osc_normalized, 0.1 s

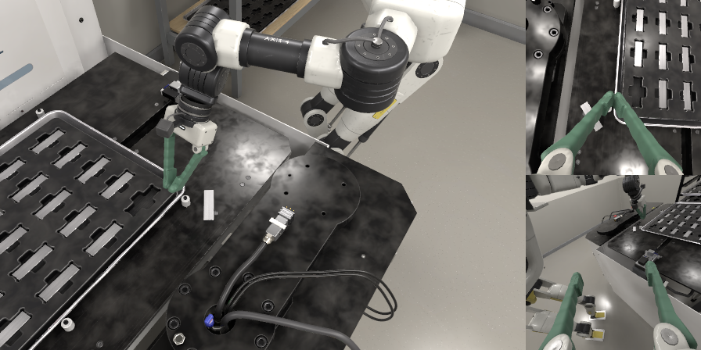R 448 -95 1146, -11 90 -42, 99 10 -5, 124. L 635 542 998, 36 32 -88, 65 -76 0, 0. Camera 589 1128 1752, -15 -60 -79, -98 20 3

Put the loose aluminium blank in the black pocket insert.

[0.000, 0.000, 0.000, 0.000, 0.000, 0.000, -1.00, -0.033, 0.004, -0.007, 0.000, -0.001, 0.082, 0.71]
